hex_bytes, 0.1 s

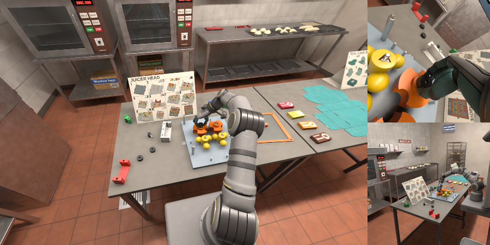R 99 619 561, 0 100 0, -100 0 -6, 24, tips 13 19 104, 18 57 105, 3 55 105. Base. Head -12 47. Camera 713, 0 73 68, 100 0 0

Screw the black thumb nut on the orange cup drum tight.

7FF8058008027FEA89E43800800800800800800800800800800800800800800
